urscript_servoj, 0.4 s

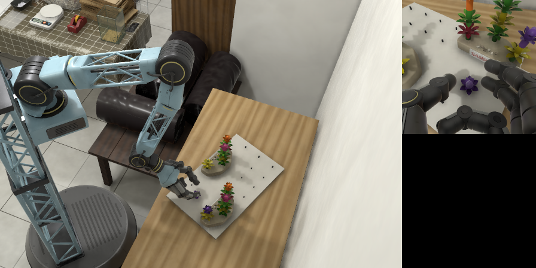R joints 31 69 -10 133 -1 -74 101, 488 -383 928, 60 -51 -61, -65 -76 0, 40, tips 0 -33 176, 30 32 178, 0 30 178, -30 -25 119. Torso joints 758. Base. Camera 29 -1176 2470, 32 53 -79, 88 -47 4
servoj([0.5387, 1.2075, -0.1793, 2.3175, -0.0245, -1.2866, 1.7704])
rq_move(188)
set_thumb([0.000, -0.033, 0.176])
set_index([0.030, 0.032, 0.178])
set_middle([0.000, 0.030, 0.178])
set_ring([-0.030, -0.025, 0.119])
set_torso([0.758])
set_base([0.000, 0.000, 0.0000])

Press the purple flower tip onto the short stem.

servoj([0.5405, 1.2142, -0.1828, 2.3161, -0.0280, -1.2916, 1.7727])
set_thumb([0.000, -0.034, 0.176])
set_index([0.030, 0.033, 0.179])
set_middle([0.000, 0.030, 0.179])
set_ring([-0.030, -0.025, 0.120])
set_torso([0.757])
set_base([0.000, 0.000, 0.0001])
